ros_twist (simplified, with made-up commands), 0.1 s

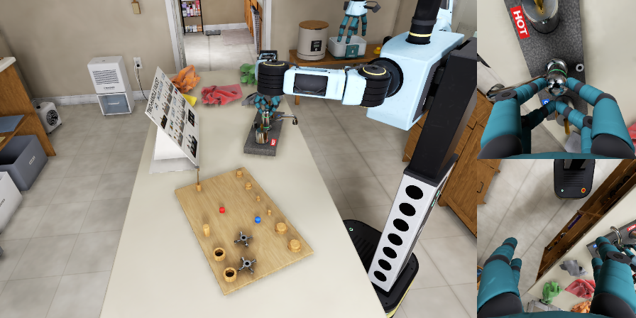R 363 -193 368, 0 0 -100, 0 100 0, 112, tips 19 -66 131, 19 66 131, -19 66 131, -19 -66 131. L 515 152 113, 0 0 -100, 94 33 0, 26, tips 20 20 130, 19 -22 131, -19 -6 126, -19 4 126. Base. Camera -259 1073 767, 58 -55 -61, -71 -70 -4

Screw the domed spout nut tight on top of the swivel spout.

right_twist: {linear: {x: 0.000, y: -0.003, z: 0.000}, angular: {x: 0.00, y: 0.00, z: 0.00}}
right_gripper: {position: 0.112}
right_thumb: {thumb_x: 0.000, thumb_y: 0.000, thumb_z: 0.000}
right_index: {index_x: 0.000, index_y: 0.000, index_z: 0.000}
right_middle: {middle_x: 0.000, middle_y: 0.000, middle_z: 0.000}
right_ring: {ring_x: 0.000, ring_y: 0.000, ring_z: 0.000}
left_twist: {linear: {x: 0.000, y: 0.000, z: 0.000}, angular: {x: 0.00, y: 0.00, z: 0.00}}
left_gripper: {position: 0.010}
left_thumb: {thumb_x: 0.000, thumb_y: 0.000, thumb_z: 0.000}
left_index: {index_x: 0.005, index_y: -0.014, index_z: 0.018}
left_middle: {middle_x: 0.000, middle_y: -0.010, middle_z: 0.011}
left_ring: {ring_x: 0.000, ring_y: 0.016, ring_z: 0.015}
cmd_vel: {linear: {x: 0.000, y: 0.000}, angular: {z: 0.00}}
